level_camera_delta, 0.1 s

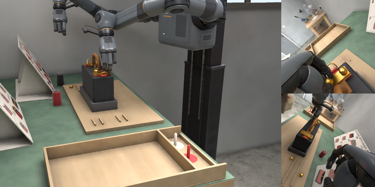R -402 235 1633, 0 100 0, 12 0 -99, 9, tips 17 29 107, 25 64 109, 6 44 75, -13 40 67. L -147 325 1297, -1 100 0, -28 0 96, 14, tips 17 -32 124, 25 -62 125, 6 -64 125, -13 -40 66. Base. Camera 519, 0 32 95, 100 -1 0

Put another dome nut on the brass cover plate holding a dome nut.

R501499500500500500501t500500501i500500500m500500500r500500500 L501500501500500500490t501490496i500505498m500506497r500500498
